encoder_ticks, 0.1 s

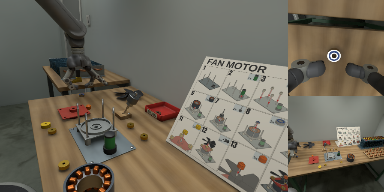R joints 25 26 25 112 -30 50 3, 565 -33 847, 4 0 -100, 99 -10 4, 31, tips 0 -29 159, 30 125 157, 0 26 159, -30 123 159. Torso joints 657. Camera 223 -852 1111, 66 67 -33, 73 -69 5
2333,2348,2338,3320,1710,2621,2077,31,0,-29,159,30,125,157,0,26,159,-30,123,159,657

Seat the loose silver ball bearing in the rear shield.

2332,2354,2336,3320,1709,2615,2078,32,0,-28,158,30,125,157,0,27,160,-30,126,156,657
